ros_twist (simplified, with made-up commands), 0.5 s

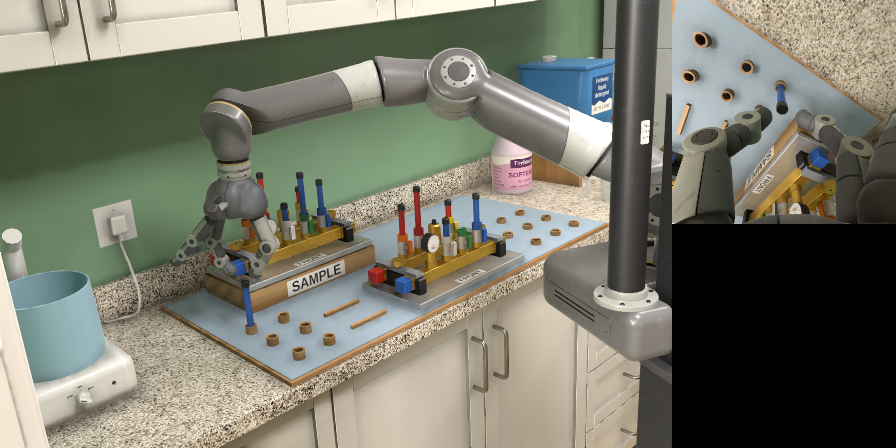R 361 669 1029, 3 4 -100, 58 82 5, 27, tips 0 -26 176, 30 123 159, 0 24 178, -30 125 157. Camera -887 789 1502, 92 -23 -31, -27 -96 -9

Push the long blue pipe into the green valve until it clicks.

twist: {linear: {x: -0.001, y: 0.000, z: -0.043}, angular: {x: 0.00, y: 0.00, z: 0.00}}
gripper: {position: 0.027}
thumb: {thumb_x: 0.000, thumb_y: 0.000, thumb_z: 0.000}
index: {index_x: 0.000, index_y: 0.000, index_z: 0.000}
middle: {middle_x: 0.000, middle_y: 0.000, middle_z: 0.000}
ring: {ring_x: 0.000, ring_y: 0.000, ring_z: 0.000}
